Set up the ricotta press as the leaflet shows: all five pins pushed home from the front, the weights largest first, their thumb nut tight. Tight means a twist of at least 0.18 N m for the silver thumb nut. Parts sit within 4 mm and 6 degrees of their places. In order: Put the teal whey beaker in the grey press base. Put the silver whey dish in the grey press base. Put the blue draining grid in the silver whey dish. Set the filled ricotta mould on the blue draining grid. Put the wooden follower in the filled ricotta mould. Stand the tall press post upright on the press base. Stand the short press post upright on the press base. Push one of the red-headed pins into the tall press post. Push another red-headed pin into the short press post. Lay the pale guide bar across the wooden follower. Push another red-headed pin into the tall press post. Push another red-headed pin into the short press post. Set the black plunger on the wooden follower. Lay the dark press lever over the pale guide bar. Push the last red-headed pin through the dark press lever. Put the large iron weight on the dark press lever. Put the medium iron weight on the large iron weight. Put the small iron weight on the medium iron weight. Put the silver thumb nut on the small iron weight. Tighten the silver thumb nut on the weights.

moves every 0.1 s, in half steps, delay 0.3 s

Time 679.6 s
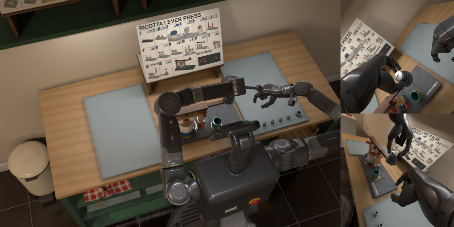C560 R607886490464593488418475551015t515526624i515569625m507543574r490541566l478539560e690839423 L571870494496600499506499400037t515480624i524428625m506427625r490460566l479461559e499816442

hold
hold
hold
Lt500496500i500503500m500504500
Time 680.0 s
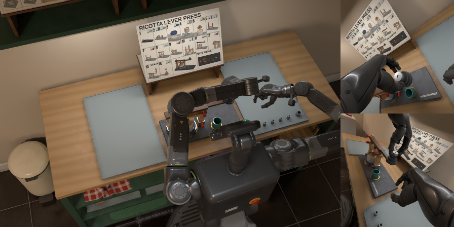C560 R607886490464593488418475551015t515526624i515569625m507543574r490541566l478539560e690839423 L571870494496600500546501411037t515480624i524428625m506427625r490460566l479461559e509818443

Lt500495500i500504500m500505500
L499500496497502500500t500495500i500504500m500505500
L498500494497504500500t500495500i500504500m500505500
L496500495497522500500t500496500i500504500m500505500
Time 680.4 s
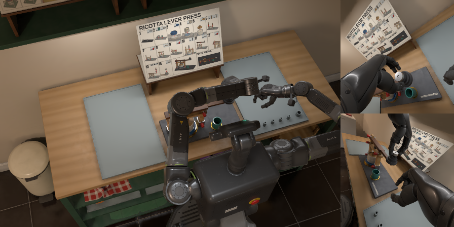C560 R607886490464593488418475551015t515526624i515569625m507543574r490541566l478539560e690839423 L571870494496600500546502411035t515479624i524428625m506428625r490460566l479461559e510818443

L498500497499544498500t500501500i500504500m501500500
L497500500497576500500t499499499i499500500m500501499
L497500500496600498500t499490497i499503499m500504498r500500499l500500499
L497498500496612498500t501482495i499506498m500508497r500500497l501500498e413534500
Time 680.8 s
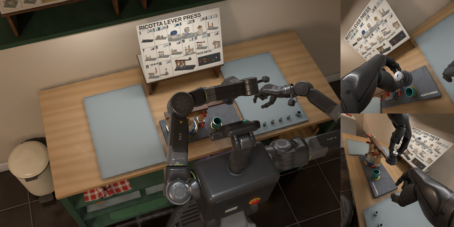C560 R607886490464593488418475551015t515526624i515569625m507543574r490541566l478539560e690839423 L571871494496600498541500409025t516474625i524434625m506434626r490460566l479461559e508819444

L497498500496614498500t501479494i499510497m500510497l501499497
L497498500496610498500r500500497e445528496
L498496501496606498500r500500497l501500497
L498496501498600497500r500500497l500500498
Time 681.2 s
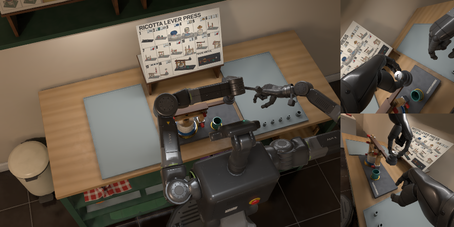C560 R607886490464593488418475551015t515526624i515569625m507543574r490541566l478539560e690839423 L571871494495600498480497402023t516472624i524434625m506435625r490460564l479461559e492823444

L499500498495600496500r500500497l500500498e514554515
L497498500496602498500r500500497l500500498e536536515
L499498498496606498500e561520515
L499498498496604498500r500499498l500499498e581502512
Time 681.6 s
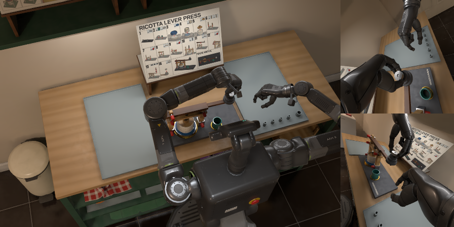C560 R607886490464593488418475551015t515526624i515569625m507543574r490541566l478539560e690838423 L571871494494600499419495441022t516472624i524435625m506435625r491460561l479461555e485831444

L500498497496590498500e589484506
L499498498499566498500e578476502
L498498497502536499500r499499499l500499499
hold
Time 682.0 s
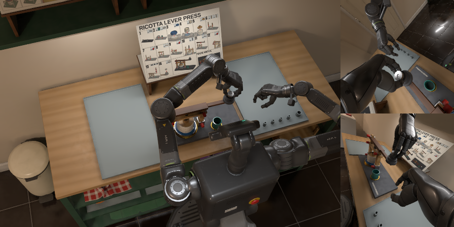C560 R607886490464593488418475551015t515526624i515569625m507543574r490541566l478539560e690839423 L571871494495600499401495509022t516471624i524435625m506435625r491460558l479460553e495836447

hold
Lr500498499
L499498498
Lt500484496i499508498m499508497
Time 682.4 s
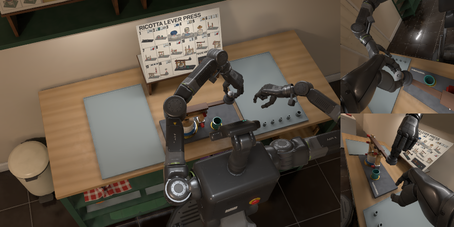C560 R607886490464593488418475551015t515526624i515569625m507543574r490541566l478539560e690839423 L571871494496600500408497538022t516471624i524435625m506435625r490459556l478459551e504833447

L499496498498500501500t500493499i499503500m500503499r500501500
L497496500t500501500i500499500m501500500
Lm501499500
L499496498500498500500t500501500i500498500m500498500
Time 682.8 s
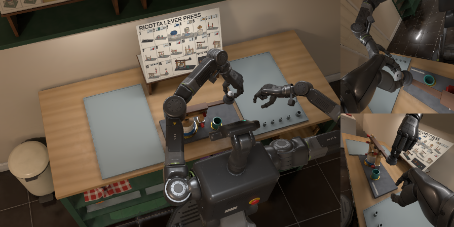C560 R607886490464593488418475551015t515526624i515569625m507543574r490541566l478539560e690839423 L571871494496600500408496538022t516472624i524435625m506435625r490457556l478459551e504833447

L498496497500482500500t500502500i500498500m500498500
L498498497503458500500t500504500i500496500m500495500r500500501l500500501
L496498498504428502500t499505500i500496500m500494500r500501504l501502503e422476488
L496498498504404502500m500496500r500501503l501502505e416448478
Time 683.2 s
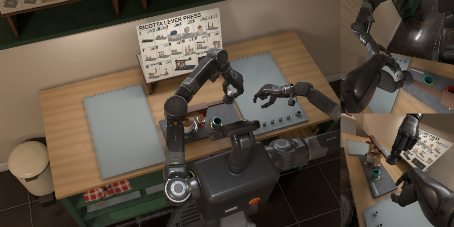C560 R607886490464593488418475551015t515526624i515569625m507543574r490541566l478539560e690839423 L571871494496600499408496538026t516474624i524433625m507433626r490458556l478459551e505833447

L498496497504396499500r500501506l500501503
L499498496506400498500l500500502
L502498496504404499500r500501503l500500502e497404462
L500498497504410499500r500500502e519416468
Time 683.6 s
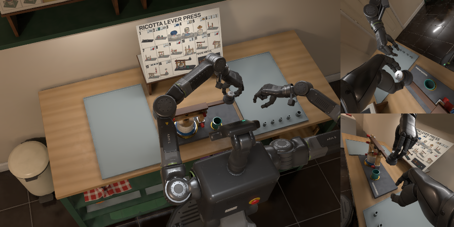C560 R607886490464593488418475551015t515526624i515569625m507543574r490541566l478539560e690839423 L571871495494600499400494503035t516478624i524429625m507428626r490459558l479460553e492828445

L500498497504412499500r500500502l500500502e526448481
L498498497504410499500e529480496
L497496500504404499500i499499500r500500502l500500502e539502509
L498498501504398499500e551526522
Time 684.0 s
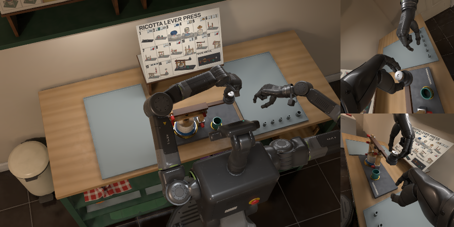C560 R607886490464593488418475551015t515526624i515569625m507543574r490541566l478539560e690839423 L571871494495600499425495434036t515479624i524428625m507427626r490460564l478461557e488811438

L500498500504392499500l501500501e567550533
L500498500503394500500e579560533
L499498498503408500500
L498500497501434502500
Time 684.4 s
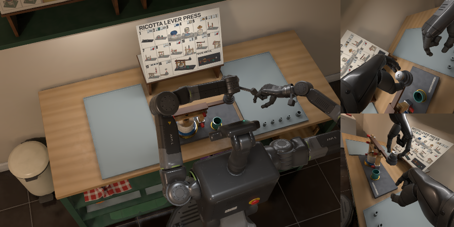C560 R607886490464593488418475551015t515526624i515569625m507543574r490541566l478539560e690839423 L571871494496600499481498402037t515479624i523427625m507427626r490460566l478461559e495810439

L496498495501466502500
hold
hold
hold
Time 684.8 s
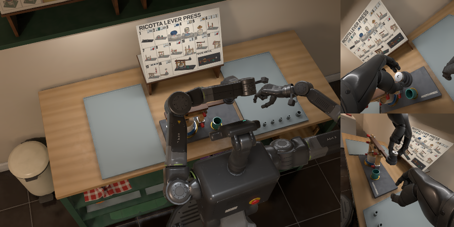C560 R607886490464593488418475551015t515526624i515569625m507543574r490541566l478539560e690839423 L571870494497600499542501409037t515479624i523427625m507427626r490460566l479461559e508818443

L500500500t500497500i500502500m500503500
Lt500495500i500505500m500506500
L500500497t500495500
L499500496498504501500t500495500i500505500m500506500
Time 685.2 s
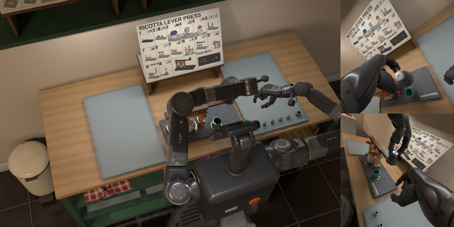C560 R607886490464593488418475551015t515526624i515569625m507543574r490541566l478539560e690839423 L571870494497600499546501411037t515479624i523427625m507427626r490460566l479461559e509818443

L499500496498522501500t500496500i500505500m500506500
L499500498498546501500t500501500i500505500m500501500
L497500500497576500500t500498500i500501500m500502499
L497500500496600498500t500489498i500503499m499504498r500500499l500500499
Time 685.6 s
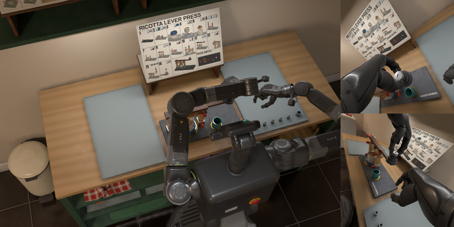C560 R607886490464593488418475551015t515526624i515569625m507543574r490541566l478539560e690839423 L571871494496600499545501411027t515474625i523432625m507433626r490460566l479461559e509818443

L496498501496612498500t501481495i499506498m499508497r500500497l500500497
L496498501496614498500t501478493i499509497m499510496e426540498
L497498500496608498500t500480494i499510497r500500497l501500497e446530498
L497498500496604498500i499511497m500511496r500500497
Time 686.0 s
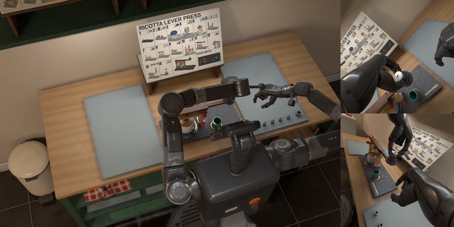C560 R607886490464593488418475551015t515526624i515569625m507543574r490541566l478539560e690839423 L571871494495600499499499400024t516474625i523434626m506435626r490460566l479461559e497820444

L498498501496602498500r500500497l501499498
L498498501496600498500t499480494r500500497l500500498e512556513
L497498500496600498500e535536514
L499498498496602498500r500500497l500500498e562520516
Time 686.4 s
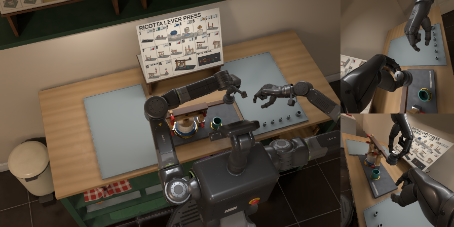C560 R607886490464593488418475551015t515526624i515569625m507543574r490541566l478539560e690839423 L571871494495600499430496428021t517472624i524435625m505436625r491460562l479461556e485828444

L499500498496600498500e580498513
L499498498496590498500e592484509
L498496497499570498500t500480493r499499499l500499499
L498498497500540500500
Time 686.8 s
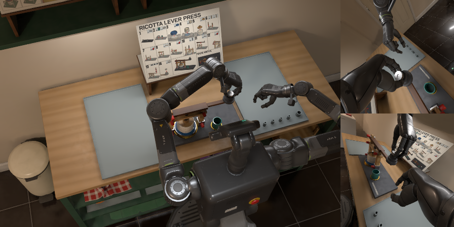C560 R607886490464593488418475551015t515526624i515569625m507543574r490541566l478539560e690839423 L571871494495600499401495489021t516472625i524435625m506436625r491460559l479460553e490837446

hold
Lr500498499l500499499
hold
hold
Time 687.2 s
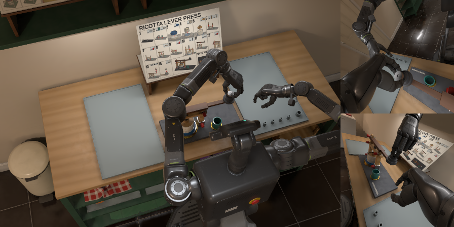C560 R607886490464593488418475551015t515526624i515569625m507543574r490541566l478539560e690839423 L571871494496600500407497538021t516472624i524435625m506436625r490460557l479459552e504835448

hold
Lt499487496i499507498m500507498
L498496497t500497500i500502500m500502500
L498496497500498500500t500501500i500499500m500499500
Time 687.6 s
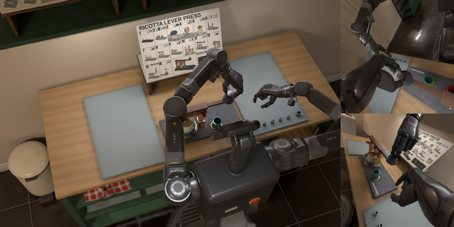C560 R607886490464593488418475551015t515526624i515569625m507543574r490541566l478539560e690839423 L571871494496600500408496539021t516472624i524435625m506436625r490458556l478458551e505835448

L498496497500494500500t500501500i500498500m500499500
L498498497500476500500t500501500i500498500m500498500
L498498497503454500500t500502500i500498500m500498500e445490496
L496498498503426500500t500506500i500494500m500493500r500501502l500501501
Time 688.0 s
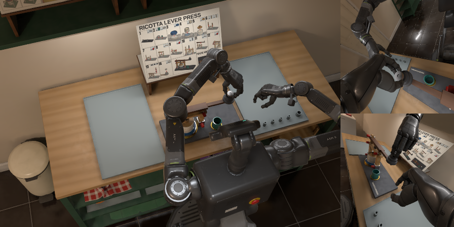C560 R607886490464593488418475551015t515526624i515569625m507543574r490541566l478539560e690839423 L571871494496600500408496538023t516474625i524435626m506435626r490458556l478458551e505835448

L498496497504406499500t500505500r500503503l501503503e421454481
L499496496504398499500r500501506l500502505
L501496494504400499500t499500500r500500504l500501503e467406465
L502498496504406499500i499500500m500500499r500501503l500500502
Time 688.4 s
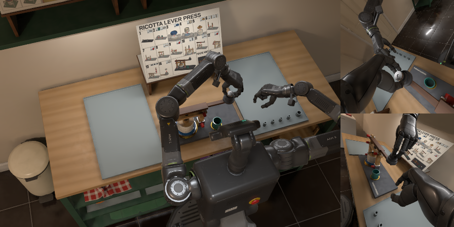C560 R607886490464593488418475551015t515526624i515569625m507543574r490541566l478539560e690839423 L571871494495600499401495509031t516477625i524431626m506431626r490458557l478459551e495833447

L499498498504410499500r500500502l501500502e514420472
L499498498504414499500r500500502e522462489
L499498498503408500500r500500502l500500502e535490504
L499500498503402500500r500500502l500500502e545516517
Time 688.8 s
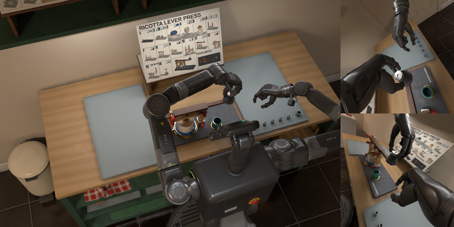C560 R607886490464593488418475551015t515526624i515569625m507543574r490541566l478539560e690839423 L571871494495600499418496443037t515479625i524427626m506427626r490460562l478461556e486816440

L500496500506394501500e559536526
L500496500506388501500l500500502e579546529
L500498500504396499500r500500501
L499498498503412500500
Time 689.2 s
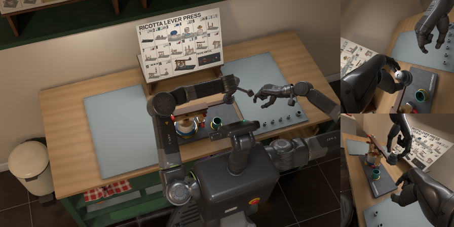C560 R607886490464593488418475551015t515526624i515569625m507543574r490541566l478539560e690839423 L571871494495600499467497406037t515479625i523427626m506427625r490460565l479461558e492813440

L498498497501442502500
L496498495500472503500
hold
hold
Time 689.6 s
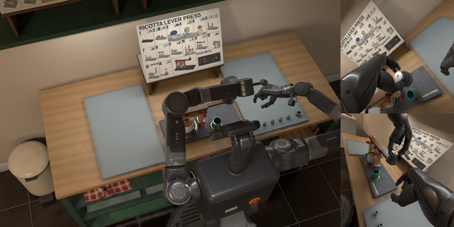C560 R607886490464593488418475551015t515526624i515569625m507543574r490541566l478539560e690839423 L571871495497600500535501406037t515479625i523427626m506427625r490460566l478461560e506818443

L499500498500500500500
hold
hold
Lt500496500i500504500m500503500
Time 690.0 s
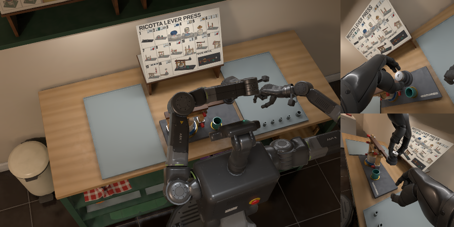C560 R607886490464593488418475551015t515526624i515569625m507543574r490541566l478539560e690839423 L571871494496600499546501411037t515479625i523427626m506427625r490460566l478461560e509818443

Lt500494500i500506500m500505500
L499498498t500494500i500506500
L500498497500506500500t500495500i500506500m501505500
L500498497499524498500t500499500i500504500m501505500
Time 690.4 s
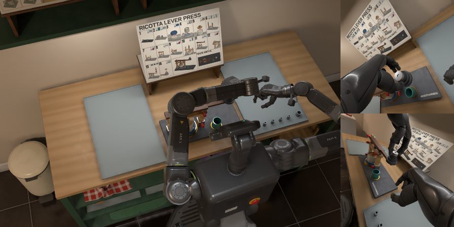C560 R607886490464593488418475551015t515526624i515569625m507543574r490541566l478539560e690839423 L571871494496600499546501411036t515479625i523428626m506427625r490460566l478461560e510818443

L499498498499546498500i500501499m500505500
L496498501496576498500t500493499i500504499m500501500l501500499e428508501
L494500499496600498500t501484496i499507498m500502498r500500498l501500498
L494498499496610498500t501478493i499511497m500505497r500500497l501500497
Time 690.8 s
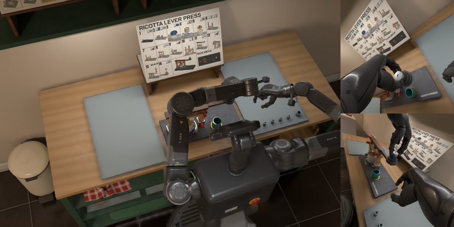C560 R607886490464593488418475551015t515526624i515569625m507543574r490541566l478539560e690839423 L572871494496600499540501409025t515474625i524434626m507434625r490460566l478461560e508818443

L496500498496614498500t501479493i498512497m499508497r500500497e424544499
L497498500496610498500i498513497m499509497r500500497l501500497e442542499
L498498501496602498500i498513496r500500497
L498498501496600498500r500500497l500500498
